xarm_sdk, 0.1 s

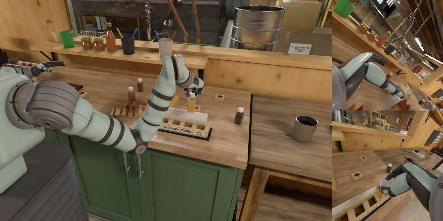R 426 -517 1107, 43 23 -88, 49 -87 1, 9, tips 13 25 104, 13 55 105, 5 38 53. L 490 159 1127, 10 -99 5, -99 -10 -1, 81, tips 13 10 103, 18 -89 104, 3 -89 105. Base. Camera -340 -650 1494, 82 25 -51, 29 -96 0
right.set_servo_cartesian([425.7, -516.9, 1106.8, 179.5, -28.9, 29.4])
right.set_gripper_position(100)
right.move_thumb(12.5, 24.6, 104.2)
right.move_index(13.0, 55.5, 104.9)
right.move_middle(5.3, 37.9, 52.9)
left.set_servo_cartesian([489.9, 159.2, 1126.7, -10.0, -87.3, 105.9])
left.set_gripper_position(850)
left.move_thumb(12.7, 10.3, 103.3)
left.move_index(17.8, -89.0, 104.3)
left.move_middle(3.4, -89.5, 105.3)
base.move(0.0, 0.0, 0.0)

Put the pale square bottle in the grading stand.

right.set_servo_cartesian([436.3, -462.8, 1105.6, 180.1, -28.8, 31.1])
right.set_gripper_position(0)
right.move_thumb(13.9, 35.0, 101.9)
right.move_index(14.5, 44.5, 101.8)
right.move_middle(5.3, 38.0, 52.8)
left.set_servo_cartesian([489.9, 159.8, 1126.6, -10.9, -87.2, 106.8])
